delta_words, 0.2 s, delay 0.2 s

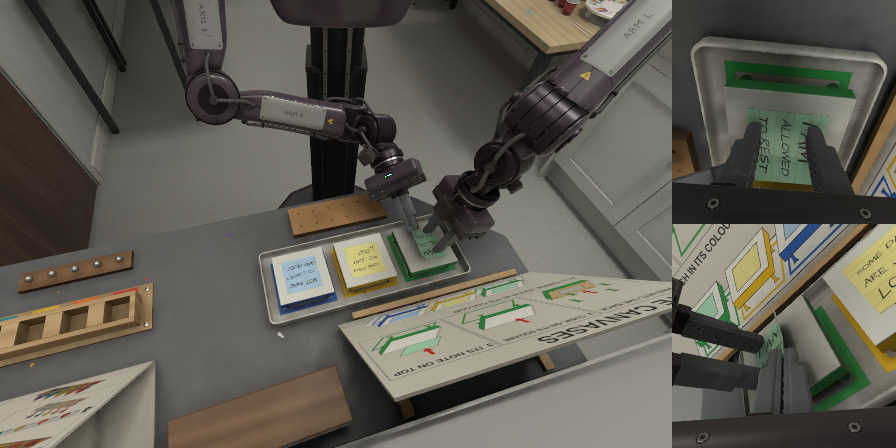R 164 553 376, 34 42 -84, -80 60 -2, 0. L 207 558 351, -25 97 -6, 27 1 -96, 36. Base. Camera 1415, 2 83 56, 100 -2 0

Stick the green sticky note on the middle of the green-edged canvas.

R right 0 L right 1 down 9 tipaway 0 B500500500
